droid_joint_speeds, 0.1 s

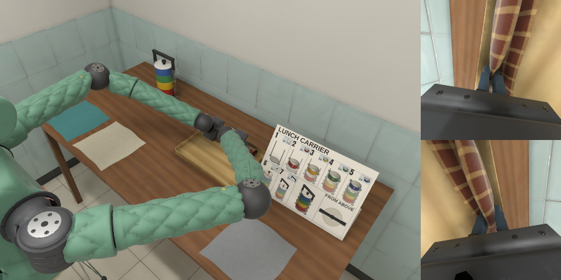R joints 87 36 -108 86 46 -49 -14, 1000 -191 815, 66 0 -75, 75 -3 66, 18. L joints 91 14 -115 77 51 -54 -6, 1000 -49 813, 65 0 -76, -76 3 -65, 8. Torso joints 636. Base. Camera 13 -840 1931, 55 49 -68, 66 -75 -1

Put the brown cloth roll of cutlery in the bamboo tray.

[-0.11, 0.04, 0.03, 0.08, -0.46, 0.05, 0.31, 0.87, 0.01, -0.03, -0.15, 0.10, -0.44, -0.03, 0.42, 0.94, 0.028, 0.000, 0.000, 0.00]
